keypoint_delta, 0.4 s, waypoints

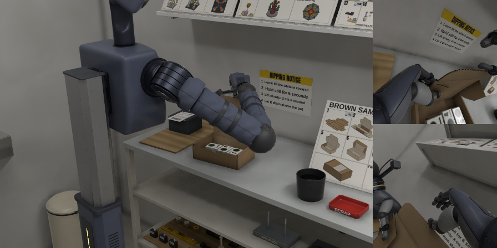R 169 603 1961, -4 67 75, -5 -75 66, 36, tips 13 25 123, 21 76 126, 4 76 125, -12 76 122, -28 79 109. L 108 731 1990, 63 49 -61, -61 -17 -77, 2, tips 15 -35 124, 23 -51 124, 4 -53 123, -12 -55 120, -27 -54 109. Base. Camera 878, -2 36 93, 100 4 0

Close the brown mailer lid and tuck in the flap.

R493508493501514487502487512t505480501i500500500m500500500r500499500l500500500 L501500502504501503498500496t505461479i497521489m501511494r500502499l501500500 B500500499
